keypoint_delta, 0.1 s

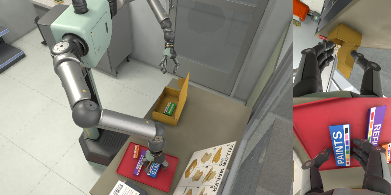R 19 1072 451, -1 100 0, -91 -1 43, 56, tips 0 -38 145, 23 36 146, 0 36 146, -23 37 146. L 122 964 1027, -3 52 -85, 98 17 7, 45, tips 0 32 145, 23 -30 146, 0 -30 146, -23 -30 147. Base. Camera 1934, -2 77 64, 100 3 0

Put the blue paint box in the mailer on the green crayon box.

R499501500492500504509501496t500505500i500495500m500495500r500495500 L500500499496499500505500501t500499500i500500500m500501500r500499500 B500500500
